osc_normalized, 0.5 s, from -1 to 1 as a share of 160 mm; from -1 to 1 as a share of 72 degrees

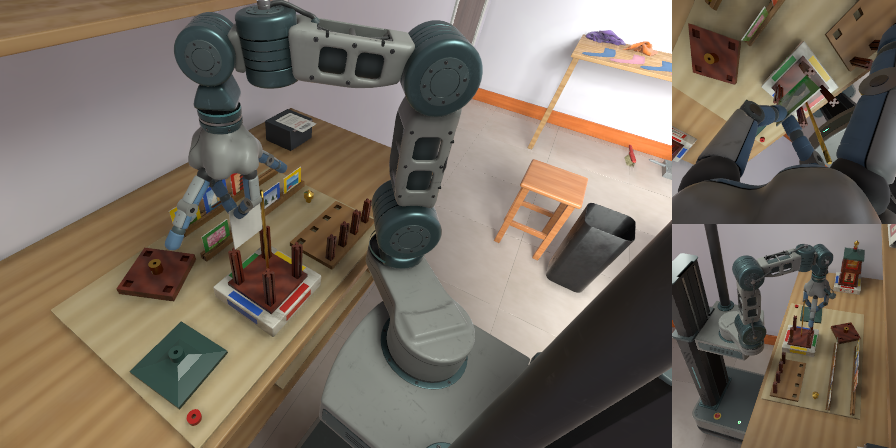R 430 90 235, 0 0 -100, -100 -7 0, 0, tips 0 -8 158, 126 0 136, 0 9 157, -124 0 137. Base. Camera 31 381 655, 40 -61 -68, -80 -60 8

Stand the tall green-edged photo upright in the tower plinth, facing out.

[-0.001, -0.006, -0.046, 0.000, 0.000, 0.000, 1.00, 0.000, 0.000, 0.000, 0.000, 0.000, 0.000, 0.000, 0.000, 0.000, 0.000, 0.000, 0.000, 0.000, 0.000, 0.000]
